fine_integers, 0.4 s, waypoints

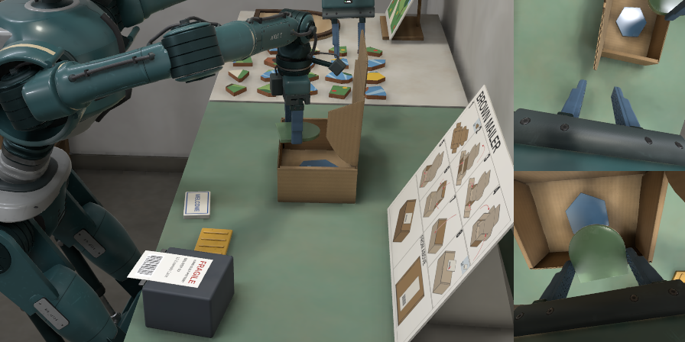R 489 -1 115, 0 0 -100, 20 -98 0, 79. L 595 223 194, 6 -34 -94, -100 -2 -5, 40. Base. Camera 564 -1488 814, -9 88 -47, 100 9 -1
48868,-75,11507,31233,3155,8,7940,59539,22343,19448,20650,-20391,4222,4022,0,0,0

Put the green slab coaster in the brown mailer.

52929,1908,4454,31270,3167,137,6748,59554,22300,19437,20645,-20390,4220,4022,-2,-6,-3
